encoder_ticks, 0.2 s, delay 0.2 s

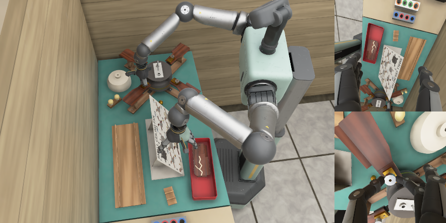R joints 99 12 -131 67 -59 18 -152, 650 -172 166, 4 -8 -100, 49 -87 9, 21, tips 0 -20 144, 23 81 144, 0 18 146, -23 78 145. L joints 164 59 -147 121 -85 32 -24, 407 383 441, 0 0 -100, 94 35 0, 126, tips 0 76 145, 23 -74 147, 0 -74 147, -23 -74 147. Torso joints 854. Base. Camera 393 962 1565, 5 -55 -83, -100 -9 0
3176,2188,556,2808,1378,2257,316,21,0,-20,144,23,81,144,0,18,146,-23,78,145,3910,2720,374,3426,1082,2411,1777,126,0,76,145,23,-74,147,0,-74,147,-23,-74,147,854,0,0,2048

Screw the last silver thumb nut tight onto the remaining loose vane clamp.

3171,2191,550,2814,1396,2248,291,6,0,-6,139,23,81,144,0,-3,137,-23,78,145,3910,2721,374,3426,1082,2411,1777,126,0,76,145,23,-74,147,0,-74,147,-23,-74,147,854,0,0,2048
